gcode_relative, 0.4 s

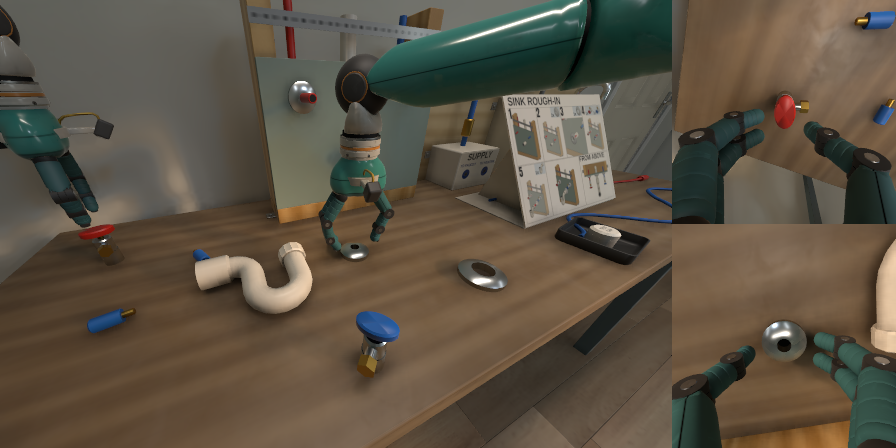R 525 -141 39, 0 -1 -100, 2 100 -1, 59, tips 0 -38 146, 12 38 146, -12 38 147. L 609 297 104, 0 2 -100, -86 -51 -1, 39, tips 0 29 145, 12 -28 146, -12 -28 147. Base. Head -14 30. Camera 196 -22 266, 84 -21 -50, -24 -97 0

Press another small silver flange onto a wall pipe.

T1 G91 G1 X1.1 Y-0.1 Z-22.1 A0.7 B0.0 C0.0 S60.2
T2 G91 G1 X0.0 Y0.0 Z0.0 A0.0 B0.0 C0.0 S39.1
